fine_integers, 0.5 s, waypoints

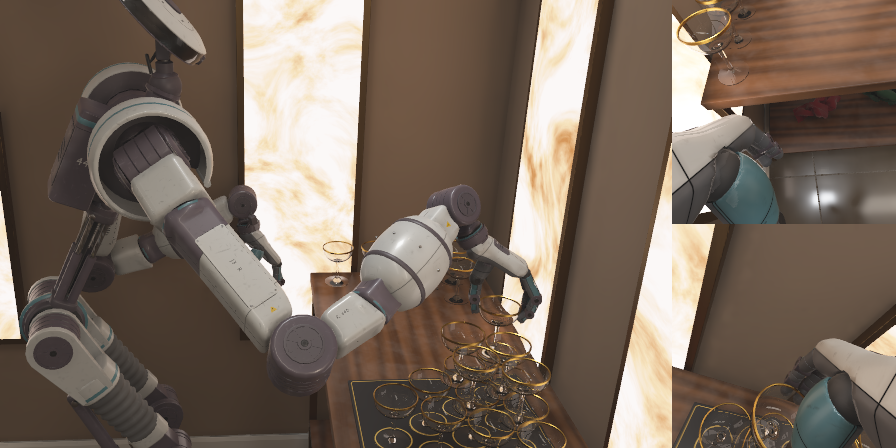R 737 -439 976, 0 0 -100, 86 -51 0, 74, tips 21 10 153, 30 105 155, 5 104 154. L 365 210 747, -42 -26 -87, -89 -8 46, 119, tips 21 14 152, 30 -130 154, 6 -130 154. Base. Camera -86 -1654 1732, 32 87 -38, 94 -33 4
73715,-43850,97649,27304,15535,63,7412,2105,999,15336,2966,10526,15484,531,10378,15431,36535,20951,74710,19929,-17248,-2099,11900,2138,1351,15194,2991,-12963,15359,576,-13014,15447,0,0,0

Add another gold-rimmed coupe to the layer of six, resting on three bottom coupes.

72811,-44488,94781,27298,15538,62,5966,2220,2115,15322,2920,9630,15475,562,9898,15363,36516,20929,74702,19928,-17248,-2099,11900,2135,1348,15195,2991,-12957,15361,574,-13007,15449,0,1,0
